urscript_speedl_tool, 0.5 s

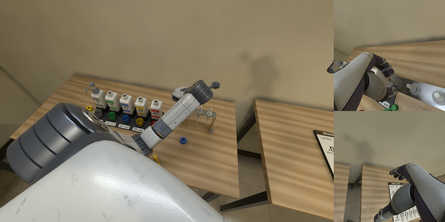R 417 201 321, 0 100 0, 69 0 72, 96, tips 15 -12 123, 21 106 124, 4 106 125, -13 107 122, -28 104 102. L 80 571 494, -3 100 6, 48 6 -88, 27, tips 15 -27 124, 23 -69 125, 6 -68 125, -10 -40 66, -21 -39 59. Base. Head 44 52. Camera 774, 0 79 61, 100 0 0

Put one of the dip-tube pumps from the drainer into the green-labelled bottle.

speedl(in_tool([0.000, 0.000, 0.000, 0.00, 0.00, 0.00]), a=5) # right
rq_move(0) # right
set_thumb([0.000, 0.000, 0.000]) # right
set_index([0.000, 0.000, 0.000]) # right
set_middle([0.000, 0.000, 0.000]) # right
set_ring([0.000, 0.000, 0.000]) # right
set_little([0.000, 0.000, 0.000]) # right
speedl(in_tool([0.000, 0.003, 0.044, 0.00, 0.00, 0.00]), a=5) # left
rq_move(205) # left
set_thumb([-0.001, -0.003, 0.000]) # left
set_index([0.000, 0.004, 0.000]) # left
set_middle([0.000, 0.002, 0.000]) # left
set_ring([0.000, 0.000, 0.000]) # left
set_little([0.000, 0.000, 0.000]) # left
set_base([0.000, 0.000, 0.000])
set_head([0.00, 0.00])
